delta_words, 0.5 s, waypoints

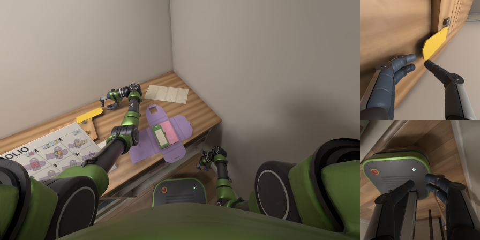R 177 993 176, -4 97 -25, 100 6 7, 22, tips 0 -20 146, 12 19 147, -12 19 147. L -500 638 512, -77 60 -22, -58 -80 -17, 17, tips 0 18 146, 12 -17 146, -12 -16 146. Base. Camera 1500, 0 85 53, 100 0 0

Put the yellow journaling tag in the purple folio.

R right 0 open 1t500500500i500500500m500500500 L left 21 down 13 near 17 tipaway 0 close 1t500500500i500501500m500501500
